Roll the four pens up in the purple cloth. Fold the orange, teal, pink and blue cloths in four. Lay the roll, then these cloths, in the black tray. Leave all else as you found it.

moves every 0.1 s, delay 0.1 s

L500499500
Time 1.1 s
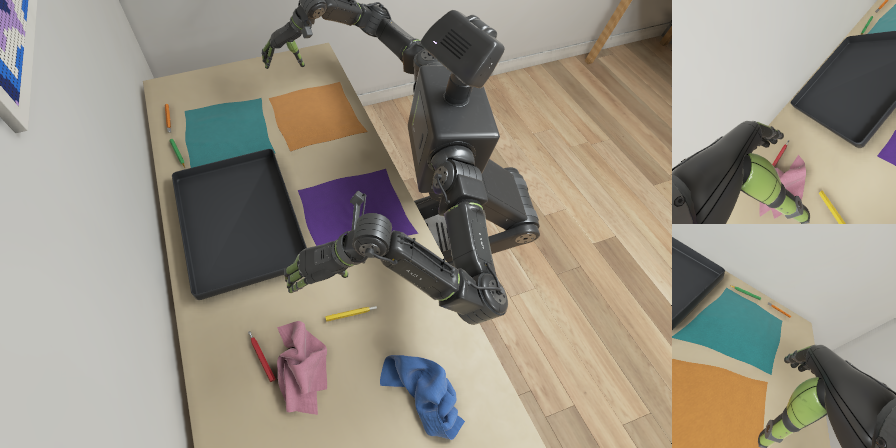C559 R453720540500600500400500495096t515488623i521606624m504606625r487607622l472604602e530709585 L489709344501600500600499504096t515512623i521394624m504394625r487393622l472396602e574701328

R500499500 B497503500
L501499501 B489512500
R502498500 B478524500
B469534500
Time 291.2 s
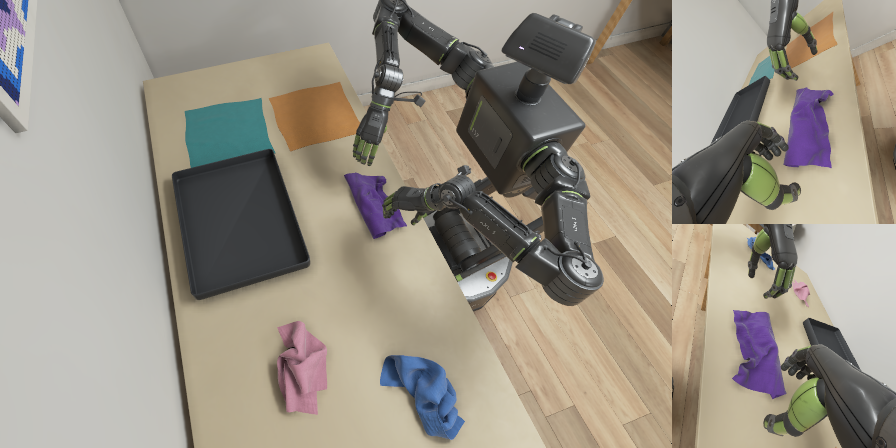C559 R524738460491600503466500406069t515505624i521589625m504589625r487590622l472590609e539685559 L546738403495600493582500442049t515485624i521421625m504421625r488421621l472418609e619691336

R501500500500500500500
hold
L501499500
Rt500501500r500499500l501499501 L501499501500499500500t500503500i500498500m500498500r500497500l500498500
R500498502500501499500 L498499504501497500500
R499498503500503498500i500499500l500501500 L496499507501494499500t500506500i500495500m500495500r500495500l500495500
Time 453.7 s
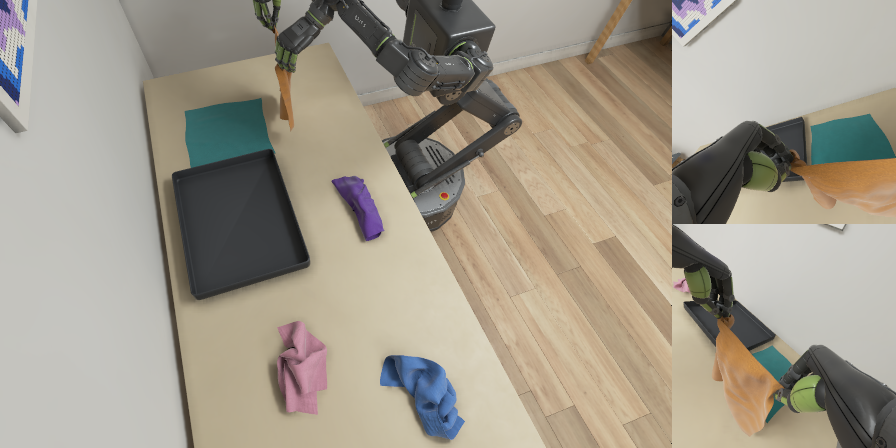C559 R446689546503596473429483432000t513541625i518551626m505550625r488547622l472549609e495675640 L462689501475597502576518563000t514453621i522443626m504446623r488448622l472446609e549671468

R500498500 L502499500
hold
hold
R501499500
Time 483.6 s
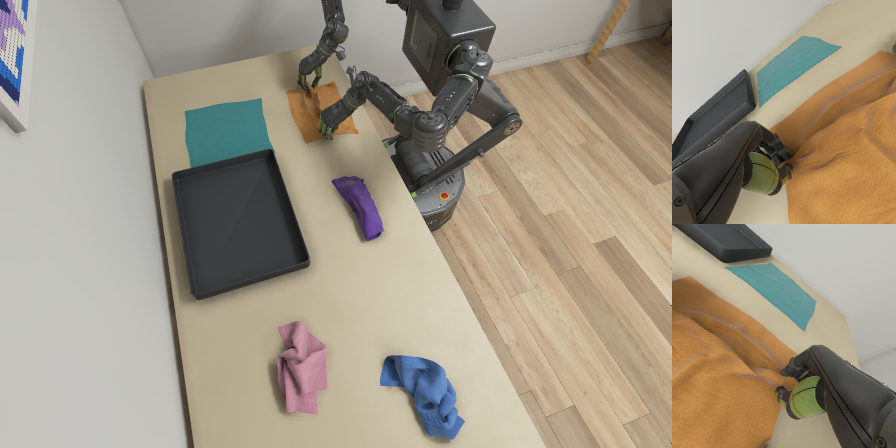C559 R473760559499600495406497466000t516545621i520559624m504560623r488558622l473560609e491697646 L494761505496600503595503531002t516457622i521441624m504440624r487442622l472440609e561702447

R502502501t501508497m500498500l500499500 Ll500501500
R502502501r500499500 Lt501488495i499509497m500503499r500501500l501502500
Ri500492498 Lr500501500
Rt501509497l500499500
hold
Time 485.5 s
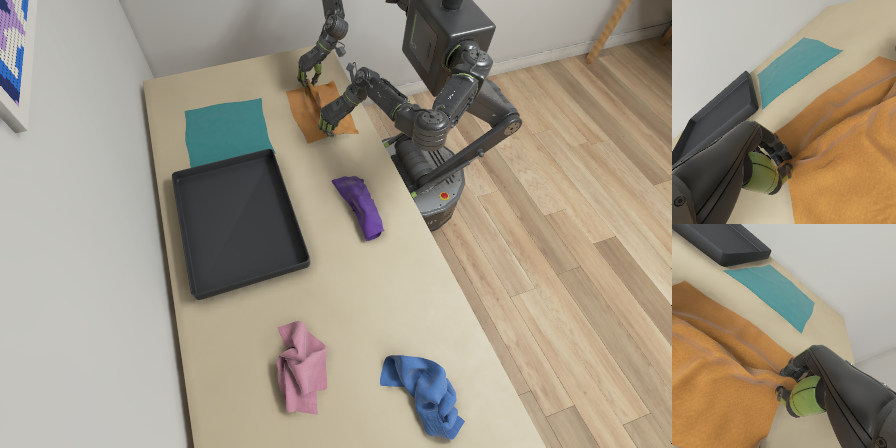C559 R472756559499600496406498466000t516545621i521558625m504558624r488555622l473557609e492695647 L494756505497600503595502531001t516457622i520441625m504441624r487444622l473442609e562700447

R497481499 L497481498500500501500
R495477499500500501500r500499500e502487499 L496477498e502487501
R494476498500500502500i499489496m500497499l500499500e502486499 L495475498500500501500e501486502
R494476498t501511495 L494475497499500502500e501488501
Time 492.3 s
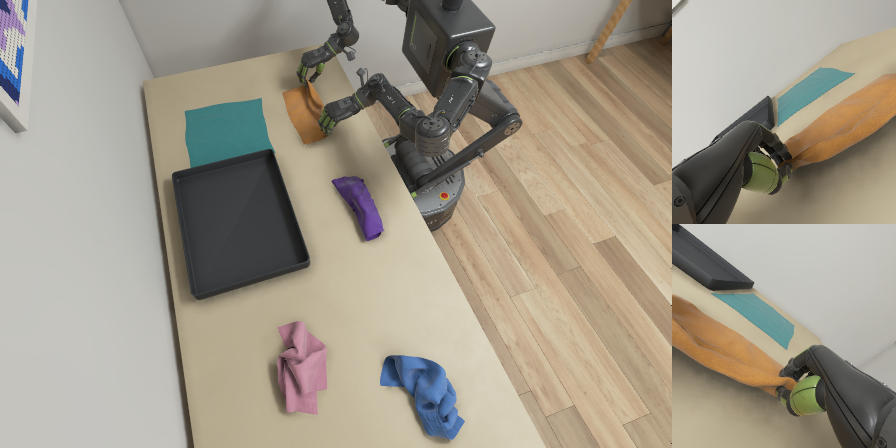C559 R471755559469594485412466468000t515546622i521558625m504558624r488554622l473556609e492701649 L492756504467594493590534529001t516456622i520440625m504441624r487444622l473442609e564706446

R510505504499500502500 L510504505499500503500
R510505504 L510505504
R509503503 L509504503
R508501503 L508501503
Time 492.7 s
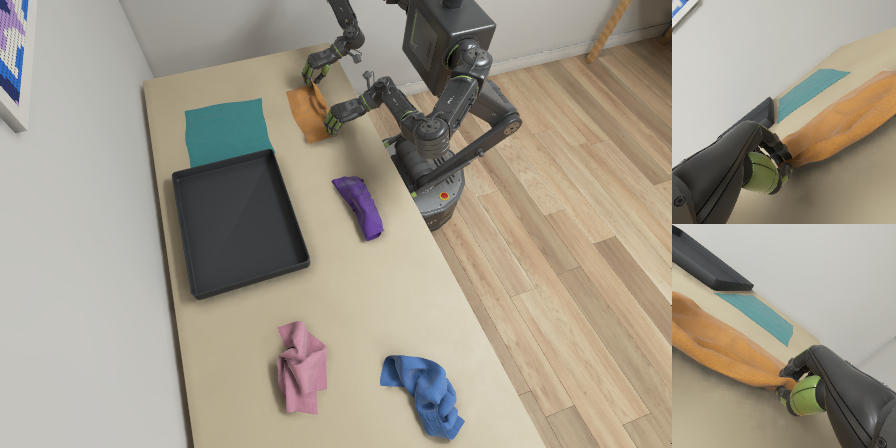C559 R475757561467593484413463468000t515546622i521558625m504558624r488554622l473556609e492703649 L496758505464593492589537528001t516456622i520440625m504441624r487444622l473442609e564707446

R506501502 L507501502
R505500502 L505500502
hold
hold
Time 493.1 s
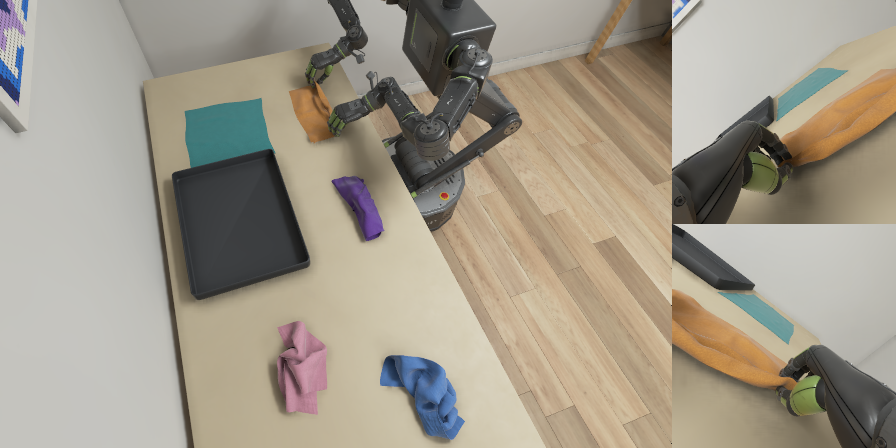C559 R477758561467593484413463468000t515546622i521558625m504558624r488554622l473556609e492704649 L499759506464593492589537528001t516456622i520440625m504441624r487444622l473442609e564708446

hold
hold
L501499500500500501500
hold
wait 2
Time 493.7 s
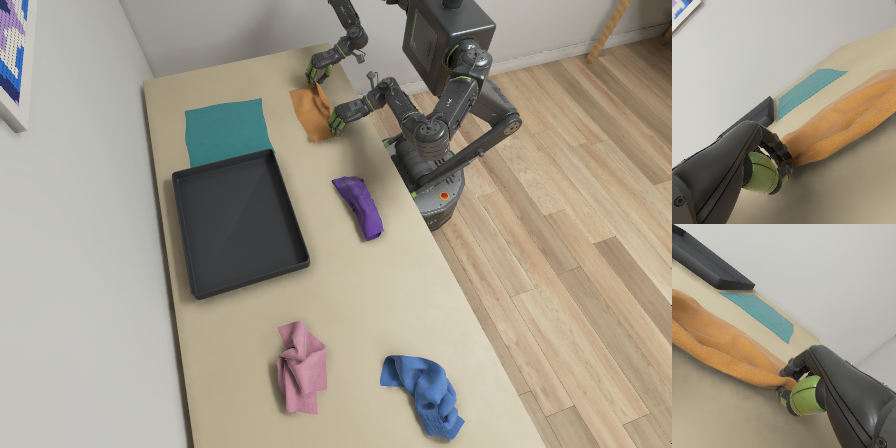C559 R477758562467593484413463468000t515546622i521558625m504558624r488554622l473556609e492704649 L499759506463593492588538528001t516456622i520440625m504441624r487444622l473442609e564709446

R501498501500500499500t501508497i499491497m500498499 L501499501501500498500
R501498501501500496500t501506498i499492498 L501498501502500495500t501489496
R502498501503500493500t501502499i499495498m500499500r500502500l499502500 L502497500502500493500t501494498i500507498m500501500r500499500l499499500
R503499501503500492500t500492501i500501499m500503500r500507500l499507500 L502498500502500492500t500506502i500500499m500497501r500494500l499494500
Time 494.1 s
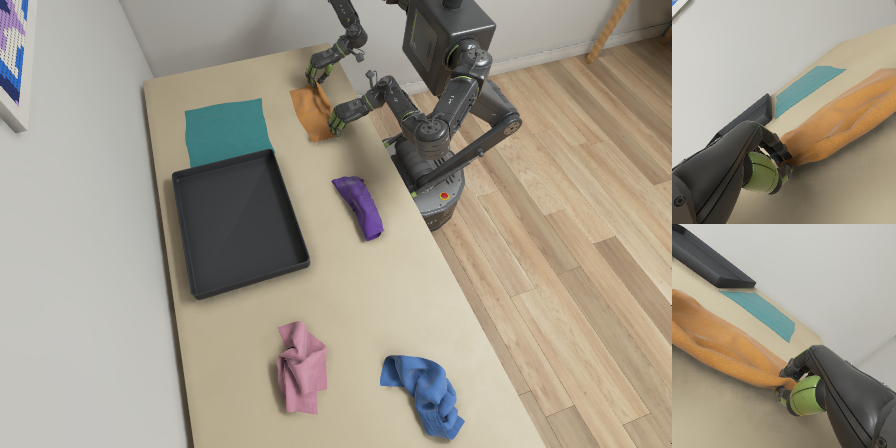C559 R477758562471594485411467468000t515545622i521558625m504558624r488554622l473556609e492703649 L499759506468594494590533529001t516456622i520440625m504441624r487444622l473442609e564708446

R504498501503500493500t500485502i500507500m500507501r500511500l500510500 L503498500503500492500t499514502i501496500m500495501r500492500l500493500
R503498502503500493500t500485503i500506501m500506501r500508500l500508500 L503498501503500493500t499516502i500494500m500494501r500492500l500492500
R504498501502500494500t500487502i500509501m500507501r500508500l500508500 L503498501502500494500t499514501i500492501m500494500r500493500l500493500
R504498501502500495500r500505500 L504498502502500495500r500495500l500494500
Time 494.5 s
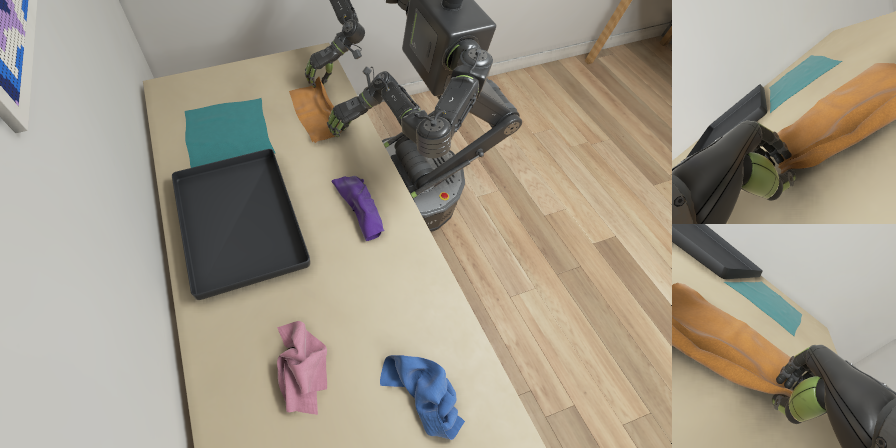C559 R479758562481598490408479467017t515531624i521563625m504564625r488563622l472566609e492700650 L501759506479598497593521530019t515470624i521436625m504435625r487435622l472434609e565705445

R505499502502500495500t500494500i500505500m500505500r500506500l500506500 L504498502502500495500t500505500i500496500m500496500r500495500l500495500
R505499502502500495500i500503500 L505499502501500495500t500504500i500496500m500495500r500495500l500495500
R505499502501500496500t500496500i500504500m500504500r500504500l500504500 L505499502501500496500
R505499502501500496500t500496500i500504500m500504500r500504500l500504500 L505499502501500497500t500503500i500496500m500496500r500497500l500496500
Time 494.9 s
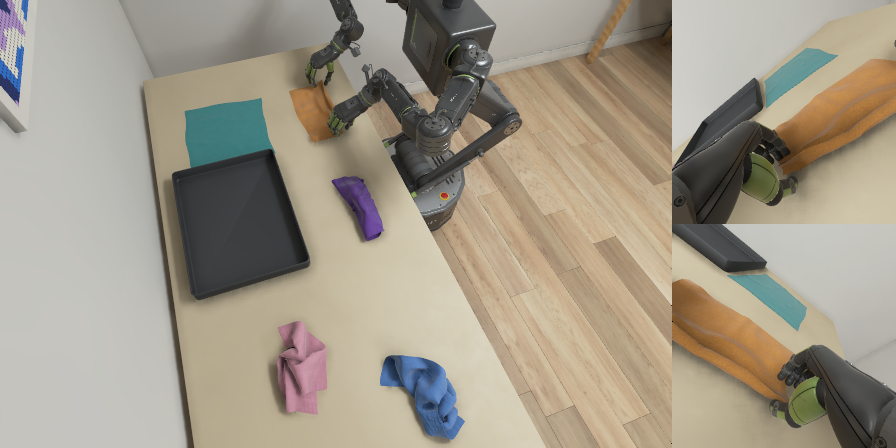C559 R481758563489599492407487467030t515524625i521569626m504569625r488570622l472572609e493699650 L503758507486599499594513530032t515477624i521430625m504430625r487429622l472427609e564704446

R506499502501500496500 L506499502501500497500
R506499502502500497500t500497500i500503500m500503500r500503500l500503500 L506499502501500496500t500503500i500497500m500498500r500498500l500497500
R506499502502499498500 L505498502501500497500r500498500e500495500
R505498502501499498500t500498500i500502500m500502500r500502500l500502500e501495500 L505498502501500497500t501503500i500498500m500498500r500498500l500498500e500495499
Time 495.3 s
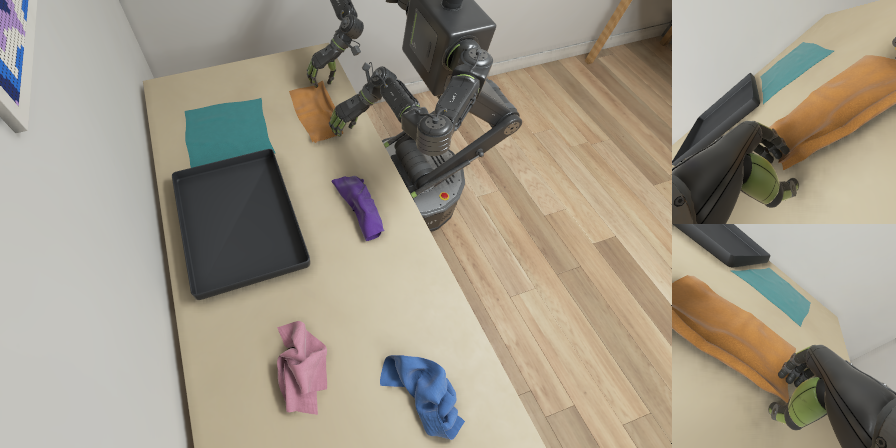C559 R483758564494600494406492467038t515521625i521573626m504573625r487574622l472576609e493698650 L505758508492600501595508530038t514479624i521426625m504426625r487426622l472424609e564703445

R505498502500500497500 L506499502e500497500
R506499502501500497500t500498500i500501500m500502500r500501500 L506499502501500498500r500499500
R506499502501500498500r500501500l500501500 L506499502501500498500r500499500
R506498502501500498500i500501500 L506498502501500498500i500499500l500499500
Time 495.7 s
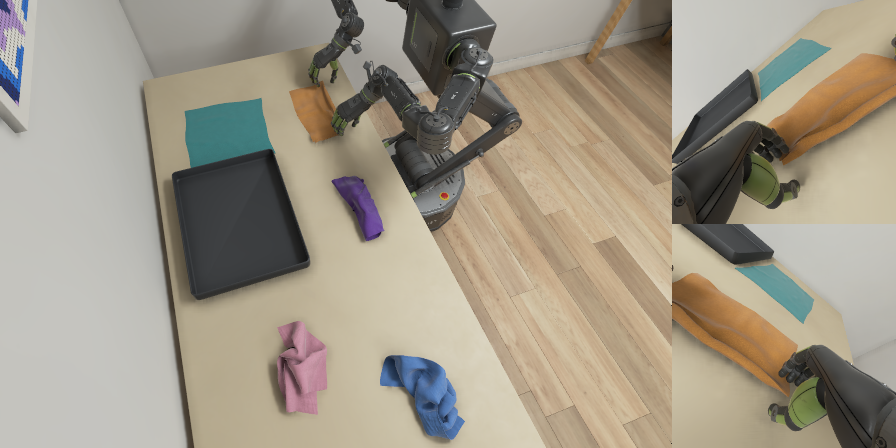C559 R486758565498600496406497466042t515518625i521575626m504576625r487576622l472578609e493697650 L507758509495600502595504531042t515482624i521425625m504425625r487424622l472422609e565701445

R506497503 L506497502501500498500
R506497503501500499500 L507497503
R506496502500500499500 L506496503500500499500
R505494501500500499500t500499500i500501500m500501500r500501500l500501500 L505494502500500499500t500501500i500499500m500499500r500499500l500499500
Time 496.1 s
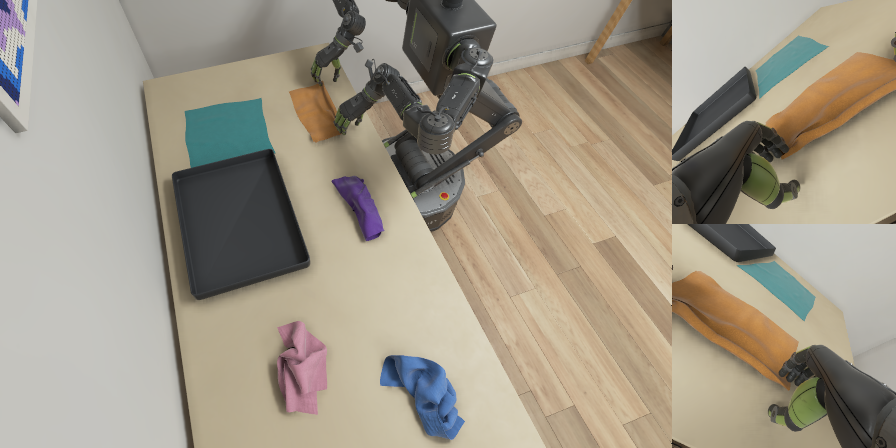C559 R488757566500600496406499466043t515518625i521576626m504576625r487576622l472578609e493696651 L510757510498600503595501531042t515482624i521424625m504425625r487424622l472422609e565701445

R504492502 L504492501
R503489501t500498500i500502500m500502500r500502500l500502500 L503489501500500499500t500502500m500498500r500498500
R501486501i500501500 L501485501r500499500
R500484500t500498500i500502500r500502500l500502500 L501482500t500502500i500499500m500498500r500498500l500498500
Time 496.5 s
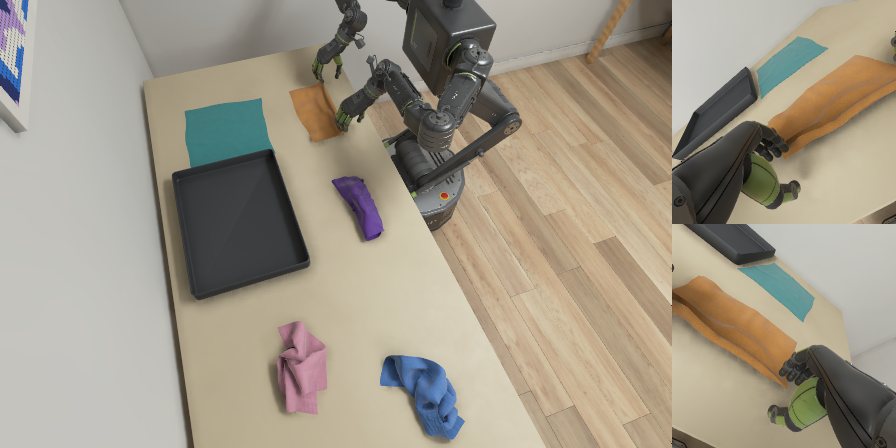C559 R489753566501600497406500466045t515517625i521577626m504577625r487577622l472580609e494695651 L511754510499600503595500531045t515483624i521423625m504423625r487423622l472421609e565699445

R500482500i500501500l500501500 L501481500
R500482501500499500500i500501500m500501500l500501500 L500483501500501500500t500503500i500496500m500497500r500497500l500497500
R493483507500495501500r500501500 L493487502500506501500i500497500
R485486514500491502500 L487492503500512501500t500504500i500496500m500497500r500496500l500497500
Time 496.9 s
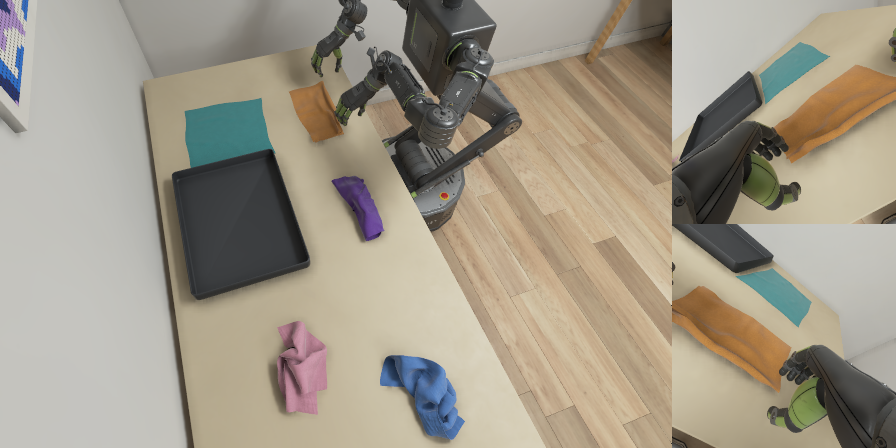C559 R488745567501600497407499463048t514516625i521578626m504579625r487579622l472581609e496691655 L510746510499600503596500527050t515486624i521420625m504420625r487420622l472418609e566695445

R480489518499488504500 L483494504499515501500m500498500e502496500
R478492520498486504500t501499500i500501500 L481496505498516501500t500504500i500497500m500497500r500497500l500497500
R478494520498486504500e524507533 L481497505499518501500
R478495519498486504500e523505528 L481497505499518501500t500503500i500497500m500497500r500497500l500497500
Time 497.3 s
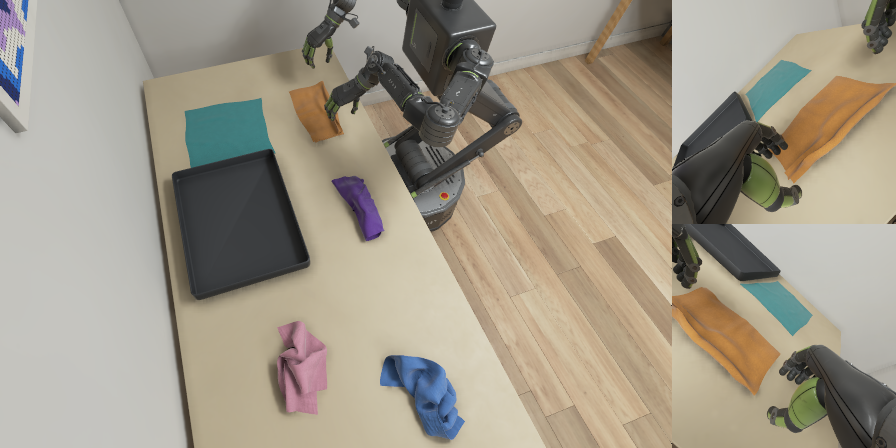C559 R478742576496600494416494446049t515515625i521579626m504579625r487579622l472581609e505694669 L501745513499600502600501503057t515490624i521417625m504417625r487417622l472414609e566694445

R479495518499486504500 L482498505499518501500r500498500
R480496518499486504500 L483499506499518501500t500502500i500497500m500497500r500497500l501498500
R482496517498486504500 L485499506500518501500
R484496516498486503500 L486498507500518501500t500503500i500498500m500497500r500498500l500498500
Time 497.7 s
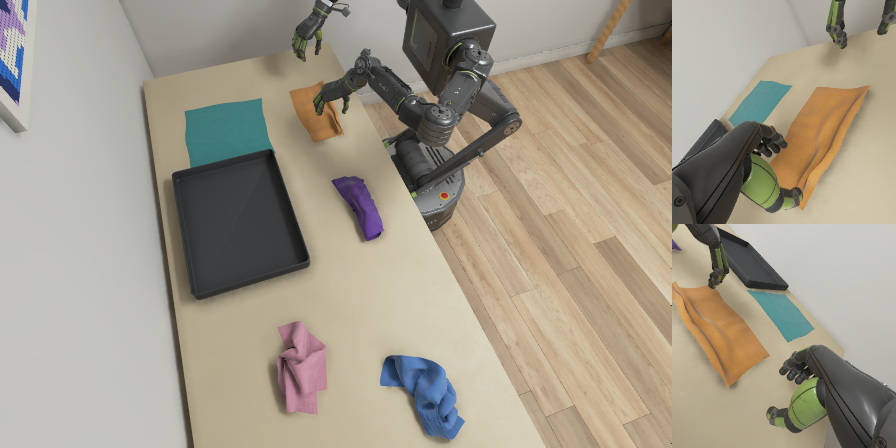C559 R469740583492599491430488430049t515515625i521579626m504579625r487579622l472581609e514697678 L494745515499600501597502476063t515492624i521414625m504414625r487414622l473411609e564695446

R486496514498487503500 L488498507499518501500
R487496512498488503500 L490499508499518501500t500503500i500498500m500498500r500498500l500498499
R488496512498488502500 L490500509500518500500
R489497511498488502500 L490501509500518500500t500502500i500498500m500498500r500498500l500497499
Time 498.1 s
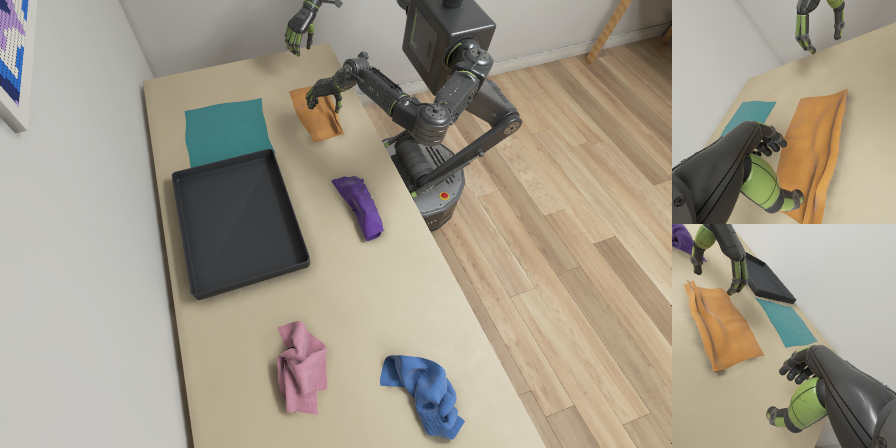C559 R463739589491599486445484418049t515515625i521579626m504579625r487579622l472581609e518698682 L488745519499600501587501450067t515495624i521412625m504412625r487412622l473412610e560697448

R490497511498488502500 L491501509500518501500i500498500e489502507
R490497510498488502500 L492502509500518501500t500502500i500498500m500498500r500498500l499495499
R491496509498489502500 L492502509500518501500
R492497508498489502500 L492503509500518500500t500502500i500498500m500498500r500498500l500498499
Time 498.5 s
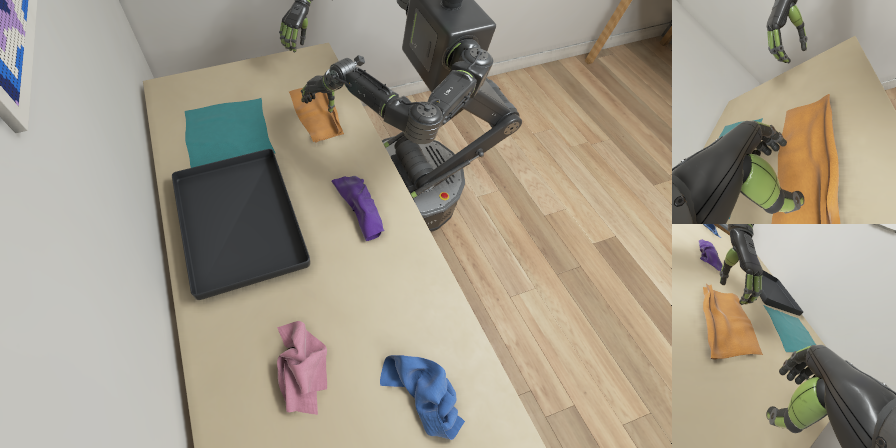C559 R458738593491598481460480411049t515515625i521579626m504579625r487579622l472581609e519700683 L484746523499600501570502429071t515496624i521410625m504410625r487410622l472408608e555699452

R493497508498489501500 L493503510500518500500
R494497507498489501500 L494505511500518501500t500502500i500498500r500498500l500499500
R495497506498490501500 L494505511500518501500m500499500
R496498505498491500500 L495505510500517500500l500499500
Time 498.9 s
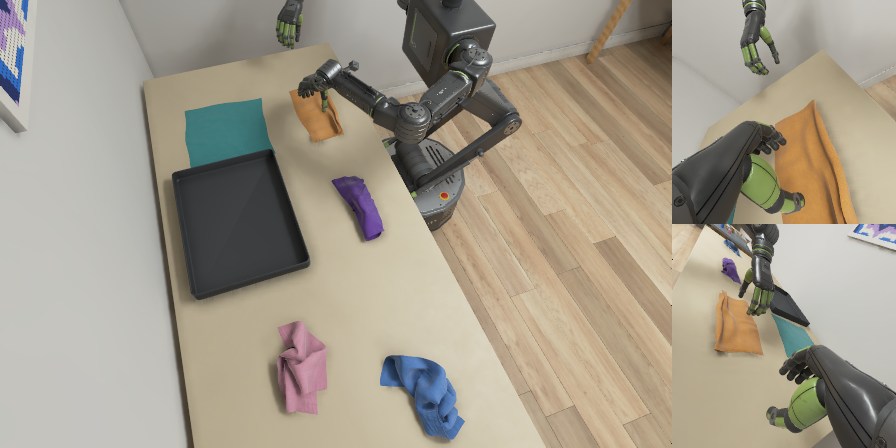C559 R455737597493597477475476406049t515515625i521579626m504579625r487579622l472581609e517700682 L481748528499600501548502412075t515498624i521408625m504408625r487408622l472406608e548703457

R498499503498493500500 L497503508500514500500
R499499502499495500500 L498502506500510500500
R500498501499497500500 L500501503500505500500
hold
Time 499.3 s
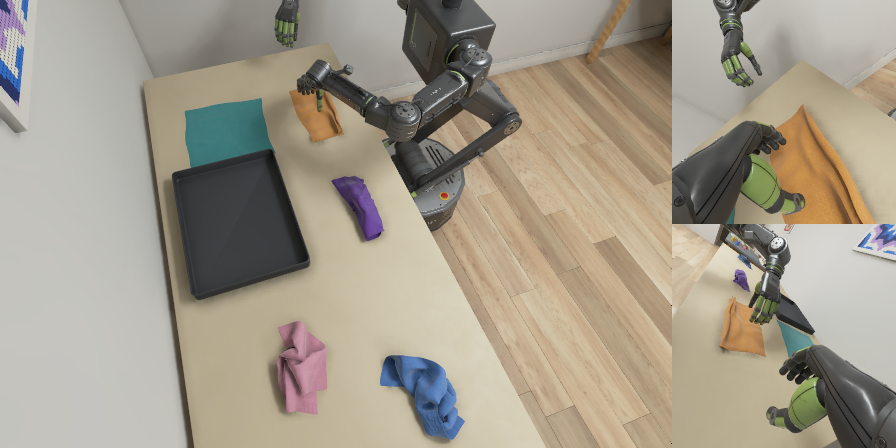C559 R454737598496597474482474405049t515515625i521579626m504579625r487579622l472581609e516701681 L479749531500600502534502406075t515498624i521408625m504408625r487408622l472406607e545706461

R502499499
hold
hold
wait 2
L501501500
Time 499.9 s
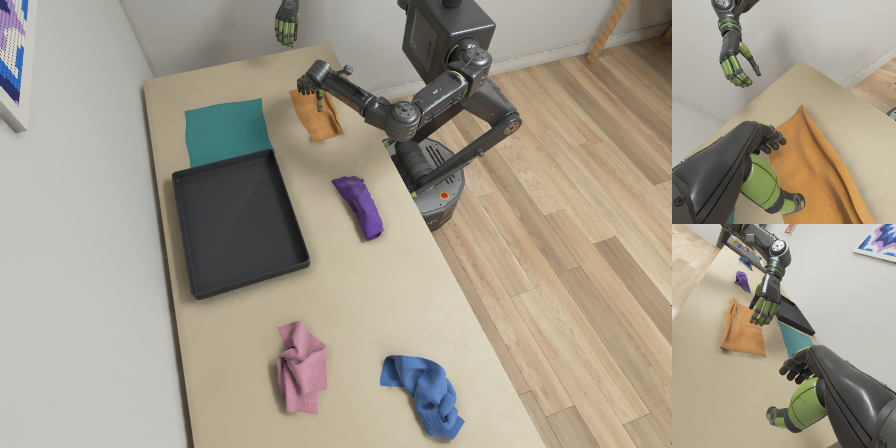C559 R454737598496596474483474405049t515515625i521579626m504579625r487579622l472581609e516701681 L479750531500600502534502406075t515498624i521408625m504408625r487408622l472406607e544706461

L501504500
L502507501e500500500
L503509501
L503509501
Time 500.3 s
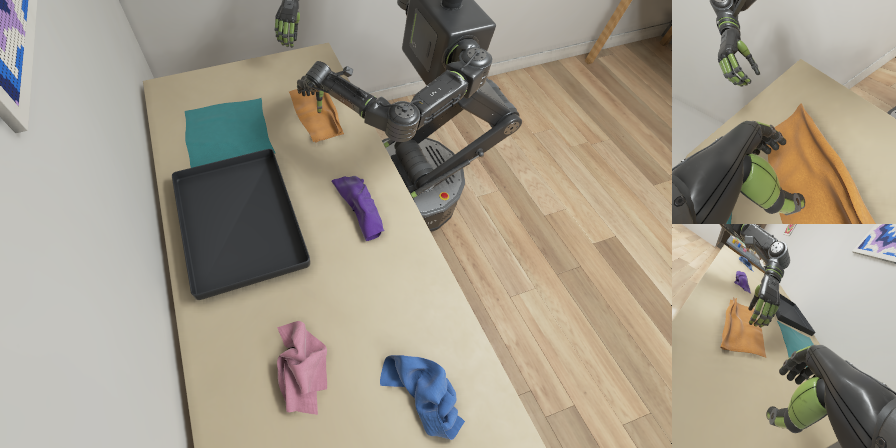C559 R454737598496596474483474405049t515515625i521579626m504579625r487579622l472581609e516701681 L479752532500600502534502406075t515498624i521408625m504408625r487408622l472406607e544706461

L502510501
L502510501
L502510501
L501508501
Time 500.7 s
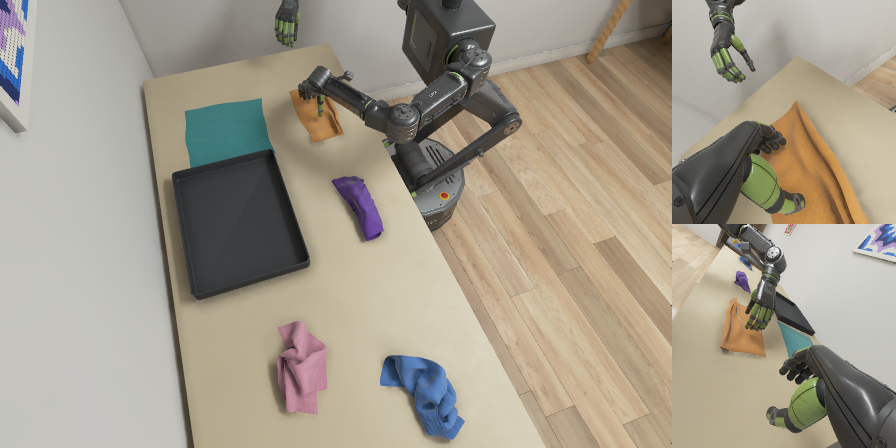C559 R454737598496596474483474405049t515515625i521579626m504579625r487579622l472581609e516701681 L480757532500600502534502406075t515498624i521408625m504408625r487408622l472406607e545709461

L501507500
L501506500
L501505499
L501503499
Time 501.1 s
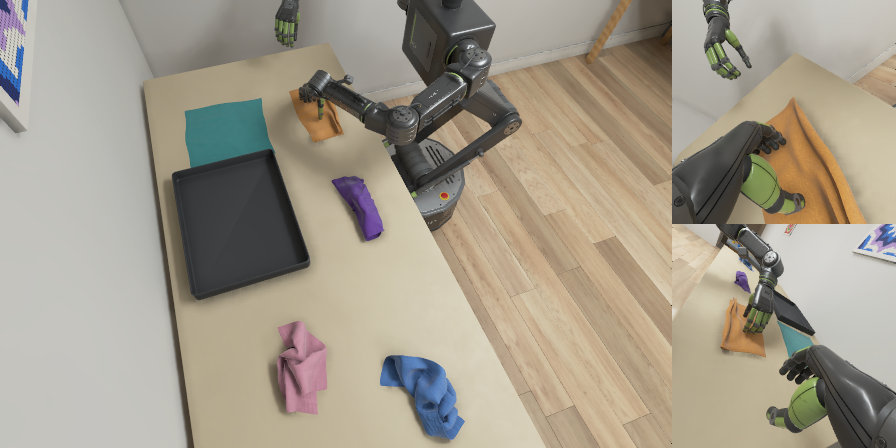C559 R454737598496596474483474405049t515515625i521579626m504579625r487579622l472581609e516701681 L480760533500600502534502406075t515498624i521408625m504408625r487408622l472406607e545711461

L501502499
hold
hold
L501502499t500500501
hold
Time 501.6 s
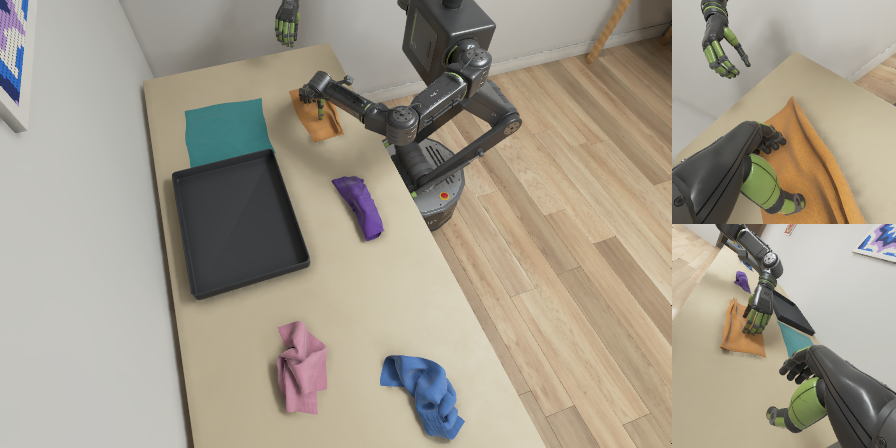C559 R454737598496596474483474405049t515515625i521579626m504579625r487579622l472581609e516701681 L480761533500600501534501406076t515499624i521408625m504408625r487408622l472406607e544711461

hold
hold
L502503498t500498500i500502500m500502500r500502500l500501501
L502503497t500494500i500504500r500506500l500506502
L503503496t500486500i500508500m500504500
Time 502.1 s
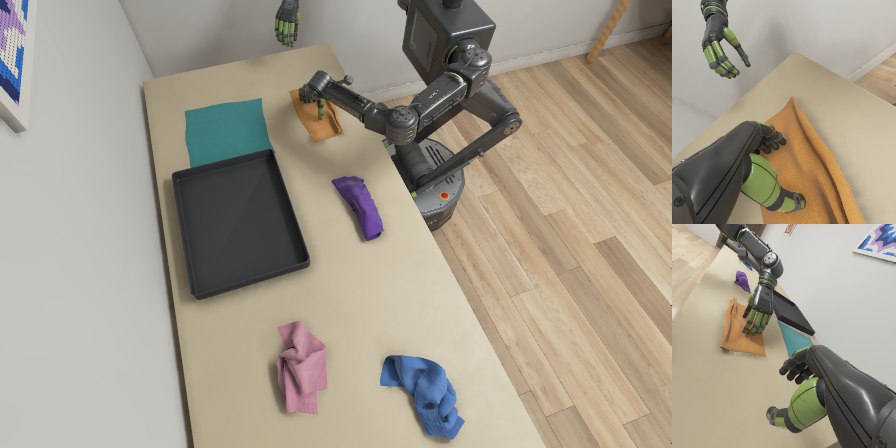C559 R454737598496596474483474405049t515515625i521579626m504579625r487579622l472581609e516701681 L480760532500600501534501406073t515498625i521410625m504409625r487410622l472408608e544711461

Lt501479499i500512500m500507500r500506500l500505501
L502503497t501479499i500511500m500507500r500505500l500504500
L502503498t502481498i500510499m500509499r500507500l500506500
L502503498t501489498i500509499m500509499r500510500l500510500
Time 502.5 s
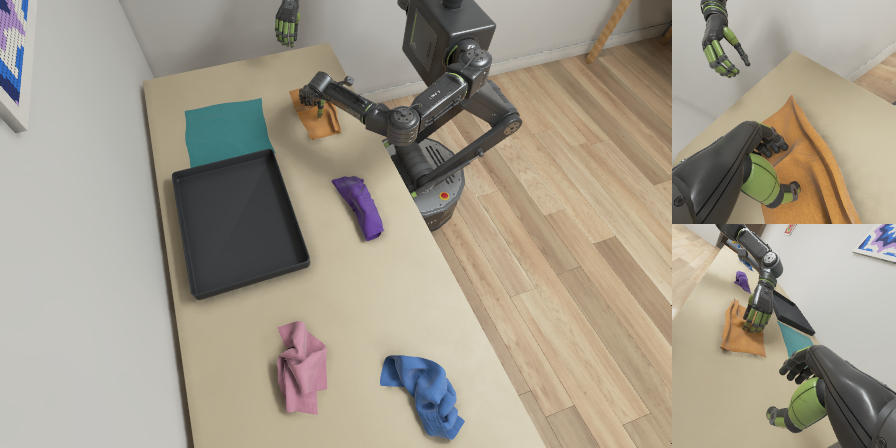C559 R454737598496596474483474405049t515515625i521579626m504579625r487579622l472581609e516701681 L480760531500600501534501406047t515481624i521421625m504416625r487416622l473414609e545711461

L502503498t501495499m500508499r500510500l499507500
L502502497t500502500i500501500m500503500r500504500l500504500
L503502497t500509502i500495501m500499501r500498500l500498500
L503502497t499513502i500492501m500496501r500494500l501495500
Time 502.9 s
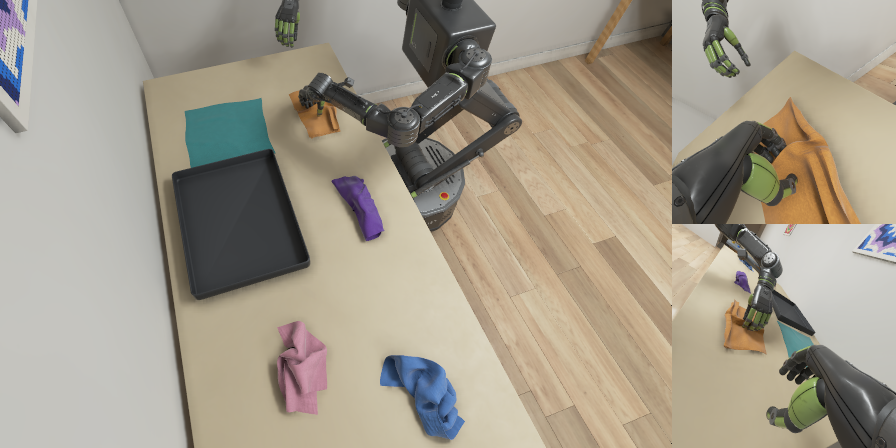C559 R454737598496596474483474405049t515515625i521579626m504579625r487579622l472581609e516701681 L481761531499600502534502406033t516474623i521427624m504424624r487425622l472422609e545711460

L503502497t500511502i500495501m500498501r500497500l500497500
L502503496t500510501i500497500
L502503496t500507501i500502500m500503500r500502500l500503500
L502503495l500502500
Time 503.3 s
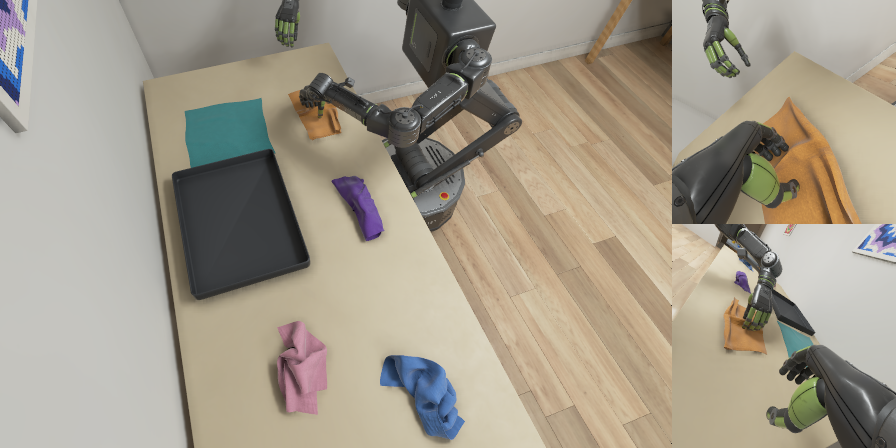C559 R454737598496596474483474405049t515515625i521579626m504579625r487579622l472581609e516701681 L481760530499600502534502406045t515481624i521421625m504421625r487421622l472419609e546711460

Lt501501501i500504500m500504500r500504500l500504500
L503504496500500500500t501493500m500501500r500505500l500505500
L503504496t502484497i500507499m500503499
L503504496t502478495i500510498m500505499r500504500l500504500
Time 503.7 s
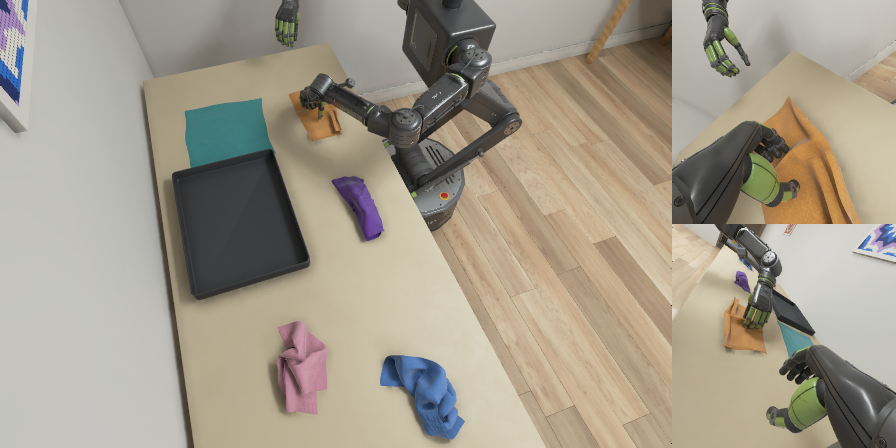C559 R454737598496596474483474405049t515515625i521579626m504579625r487579622l472581609e516701681 L481760529499600501534501406040t514480624i521425625m504425625r487426622l472424609e547711459

Li500510498m500506499r500504500l500503500
L502502498t501488497i500508499m500505499r500504500l500504500
L502502497t500494499i500506500m500505500r500505500l500505500
L503502496r500504500
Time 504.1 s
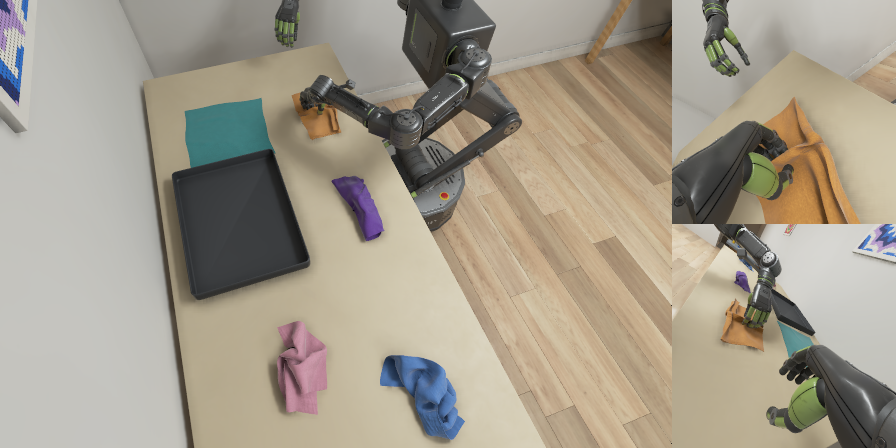C559 R454737598496596474483474405049t515515625i521579626m504579625r487579622l472581609e516701681 L481761528499600502534502406011t517459620i521435624m504431624r487431622l472429609e547712459

L503502496t500497499i500505499m500504500r500504500l500504500
L503502496t500498500m500503500r500504500l500504500
Lt500497500i500504499m500503500r500504500l500504500
L502501497
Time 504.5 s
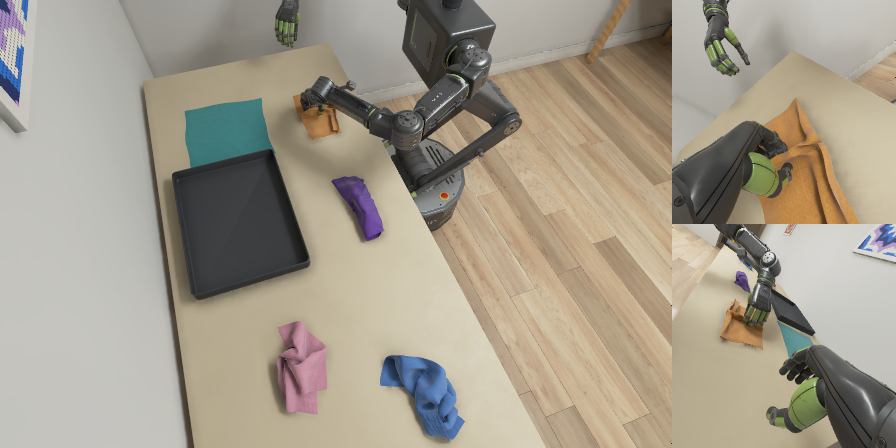C559 R454737598496596474483474405049t515515625i521579626m504579625r487579622l472581609e516701681 L482761527499600502534502406004t516457620i521439623m504436624r487436622l472434609e548712458

L502501496t500496499i499504500m500502500r500502500l500502500
L503502496t500495498i499505499m500503500r500502500l500502500
L503502497i499506499r500502500l500502500
L502502497t501494498m500503500r500502500l500502500
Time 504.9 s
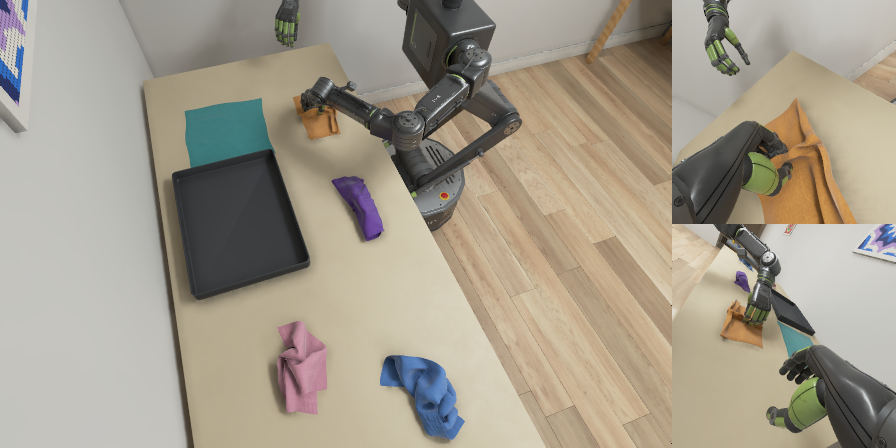C559 R454737598496596474483474405049t515515625i521579626m504579625r487579622l472581609e516701681 L482761526499600502534502406002t516456620i520440624m504438624r487439622l472437609e549712457

L502502497i500506499
L503502496t501493497i500506498m500503499r500502500l500502500
L503502496t501492497i500507498m500503499
Lr500502500
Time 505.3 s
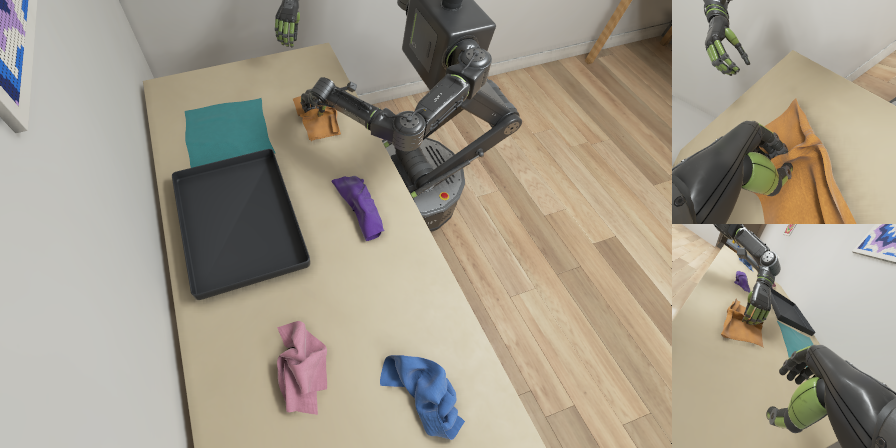C559 R454737598496596474483474405049t515515625i521579626m504579625r487579622l472581609e516701681 L483761526499600502533502406001t516456620i520440624m504439624r487440622l472439609e549712457

L502502497
Lm500503499l500501500
hold
hold
hold
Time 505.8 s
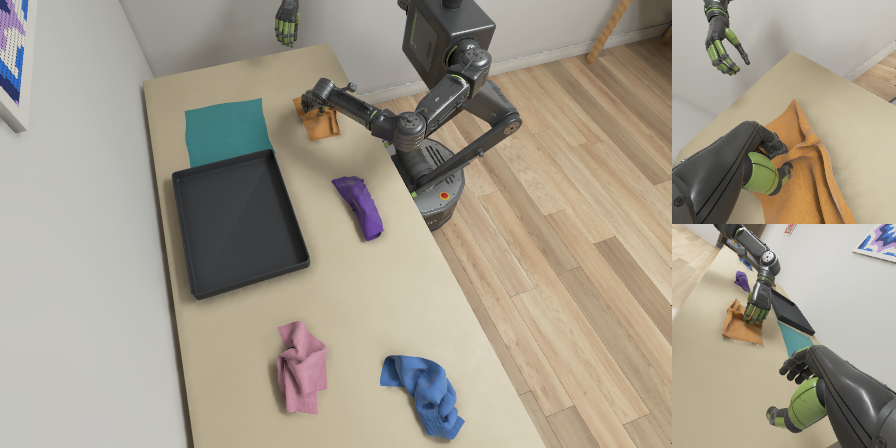C559 R454737598496596474483474405049t515515625i521579626m504579625r487579622l472581609e516701681 L483761525499600502533502406001t516456621i521440624m504439624r487442622l472441609e549712457

hold
Li500508498
hold
hold
Lt501491497m500504499r500501499
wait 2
L502503498i500509498r500501500l500501500
Lt501491496i500509497
Lt501490496m501504499
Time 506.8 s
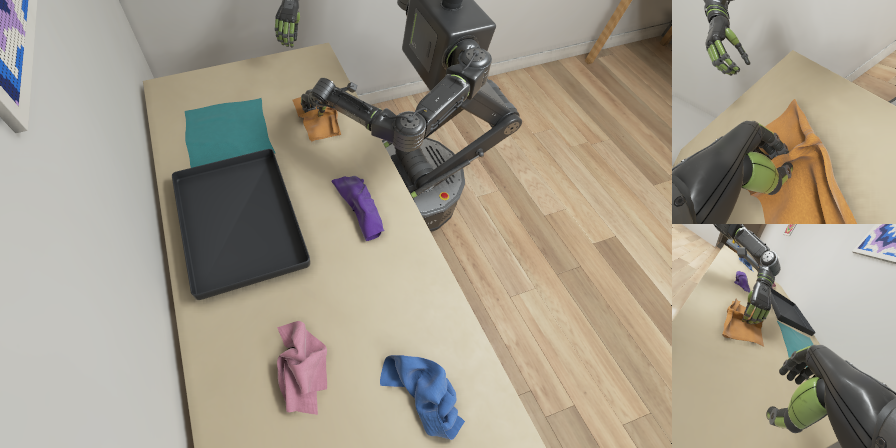C559 R454737598496596474483474405049t515515625i521579626m504579625r487579622l472581609e516701681 L483761525499600502534502406001t516456621i521440625m504440624r487443622l472441609e549712457

L502501498r501502500l500501500
L502499499
L501496500
L501492501m500504498e498493501
L501489501i499509497e499491500
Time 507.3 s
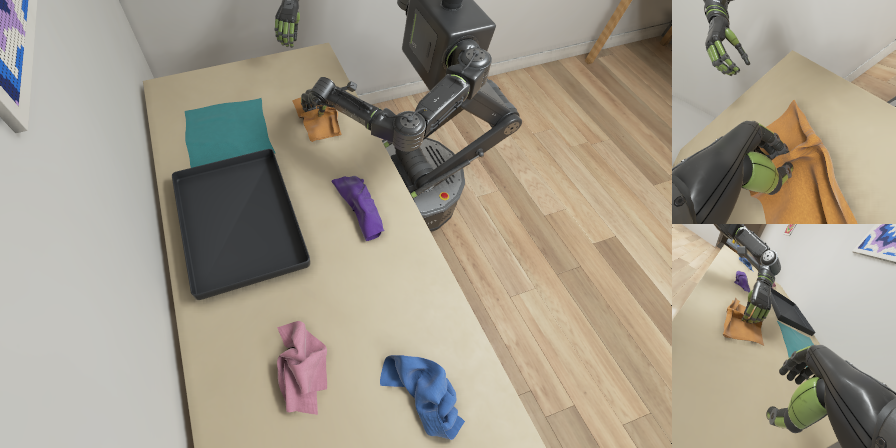C559 R454737598496596474483474405049t515515625i521579626m504579625r487579622l472581609e516701681 L483760525500600502533502406001t517456621i521440625m504440625r488444622l472442609e549712457

L501489501
L501488500
L500485500
L501482499
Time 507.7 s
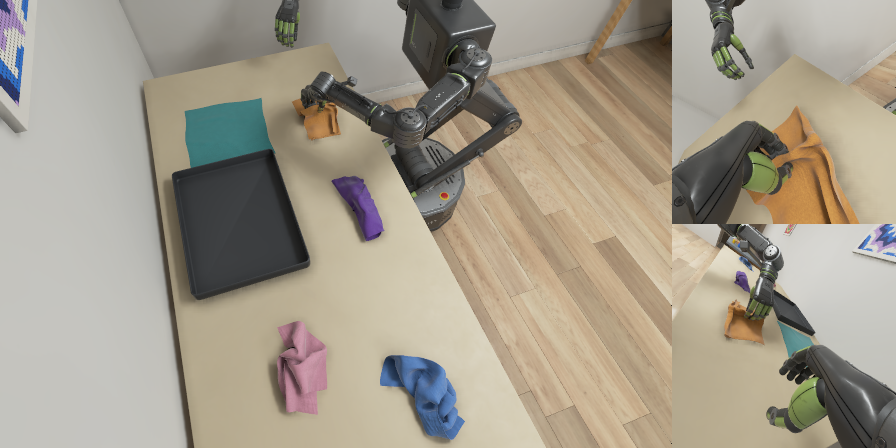C559 R454737598496596474483474405049t515515625i521579626m504579625r487579622l472581609e516701681 L483754526500600501534501406001t516456621i521440625m504440624r488444622l472442609e549708457

L501480499
L501478499501500500500
L501478499
L502479499501500500500
